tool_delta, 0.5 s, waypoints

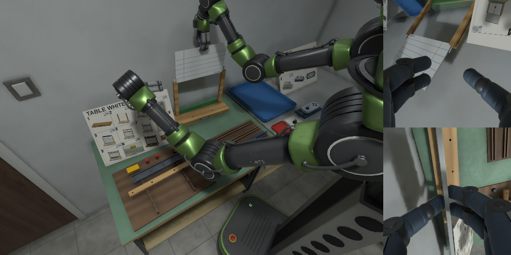R 57 435 956, 3 100 -8, 43 -8 -90, 0, tips 0 -9 144, 12 7 146, -12 7 146. L -158 489 681, 41 50 76, -88 42 21, 37, tips 0 28 145, 12 -27 146, -12 -27 146. Base. Camera 874, 1 73 68, 100 -1 0

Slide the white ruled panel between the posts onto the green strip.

R499488646500502500500t500518491i500482491m500482490 L500500500t500500500i500500500m500500500 B500500500
